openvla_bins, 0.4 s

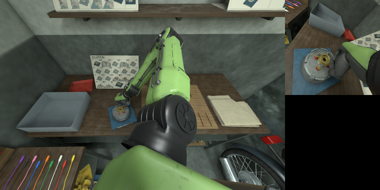R -151 79 709, 2 66 75, -94 -24 24, 5, tips 18 33 107, 18 61 108, 6 43 74, -10 41 66. Base. Head -66 52. Camera 704, 0 -61 -79

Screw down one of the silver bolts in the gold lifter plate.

127 128 128 147 98 91 14 128 128 128 128 128 128 128 128 128 128 128 128 128 128 128 128 128
